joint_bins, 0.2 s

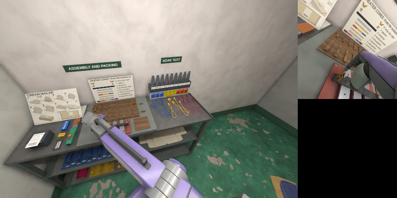R joints -11 88 91 -30 -64 55, 710 53 900, 0 0 -100, 81 -59 0, 0, tips 5 36 120, 18 64 122, 7 32 70, -8 29 64, -17 31 56. Torso joints 626. Base. Camera 21 115 1618, 59 -52 -62, -66 -75 0

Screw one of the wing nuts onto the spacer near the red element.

139 129 131 133 133 117 0 130 127 129 127 130 129 128 128 131 128 128 131 127 128 129 128 128 128 128
